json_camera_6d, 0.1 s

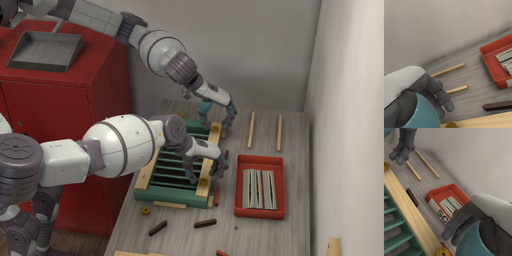R 35 145 1554, 1 79 62, 95 -19 23, 42, tips 22 27 153, 33 89 155, 10 89 154. L 82 -14 1751, 1 79 62, -99 11 -13, 43, tips 21 -26 153, 34 -90 154, 9 -89 155. Base. Camera 1167, -1 -78 -63
{"right": {"position": [0.035, 0.145, 1.554], "rotation": [-0.300, -0.586, 0.753, 0.954, -0.189, 0.233], "gripper": 0.042, "thumb": [0.022, 0.027, 0.153], "index": [0.033, 0.089, 0.155], "middle": [0.010, 0.089, 0.154]}, "left": {"position": [0.082, -0.014, 1.751], "rotation": [0.172, 0.609, -0.774, -0.985, 0.110, -0.131], "gripper": 0.043, "thumb": [0.021, -0.026, 0.153], "index": [0.034, -0.090, 0.154], "middle": [0.009, -0.089, 0.155]}, "base": [0.000, 0.000, 0.000]}

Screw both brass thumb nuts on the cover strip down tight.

{"right": {"position": [0.036, 0.145, 1.552], "rotation": [-0.525, -0.529, 0.667, 0.851, -0.328, 0.410], "gripper": 0.042, "thumb": [0.021, 0.026, 0.153], "index": [0.034, 0.089, 0.155], "middle": [0.010, 0.089, 0.154]}, "left": {"position": [0.082, -0.011, 1.752], "rotation": [0.358, 0.584, -0.728, -0.934, 0.227, -0.277], "gripper": 0.043, "thumb": [0.022, -0.026, 0.153], "index": [0.034, -0.090, 0.154], "middle": [0.009, -0.090, 0.155]}, "base": [0.000, 0.000, 0.001]}
